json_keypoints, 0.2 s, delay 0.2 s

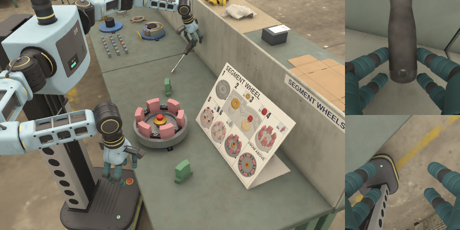R 388 -394 205, 1 0 -100, -25 -97 0, 58, tips 19 -37 131, 19 37 131, -19 36 131, -19 -36 131. L 511 594 137, 20 18 -96, -68 73 0, 25, tips 18 21 131, 19 -21 131, -19 -27 131, -19 27 131. Base. Camera 673 -928 919, -16 74 -65, 99 15 -7
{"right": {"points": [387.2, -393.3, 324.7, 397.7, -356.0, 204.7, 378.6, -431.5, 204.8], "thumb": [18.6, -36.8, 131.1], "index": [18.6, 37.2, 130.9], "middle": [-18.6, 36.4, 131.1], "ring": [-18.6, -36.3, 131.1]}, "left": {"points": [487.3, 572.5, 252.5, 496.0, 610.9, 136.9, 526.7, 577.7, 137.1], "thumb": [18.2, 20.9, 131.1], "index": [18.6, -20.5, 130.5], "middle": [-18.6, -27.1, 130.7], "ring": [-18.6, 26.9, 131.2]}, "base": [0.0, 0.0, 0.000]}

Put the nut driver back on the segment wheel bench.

{"right": {"points": [386.8, -393.3, 324.9, 397.3, -356.0, 204.9, 378.2, -431.1, 204.9], "thumb": [18.6, -36.6, 131.1], "index": [18.6, 36.9, 130.8], "middle": [-18.6, 36.3, 131.2], "ring": [-18.6, -37.5, 130.7]}, "left": {"points": [453.7, 592.3, 168.4, 483.3, 640.4, 61.4, 504.0, 618.0, 61.4], "thumb": [17.9, -2.6, 121.8], "index": [21.6, 17.1, 109.6], "middle": [-18.6, -27.2, 130.6], "ring": [-18.6, 26.4, 131.3]}, "base": [0.0, -0.2, 0.000]}
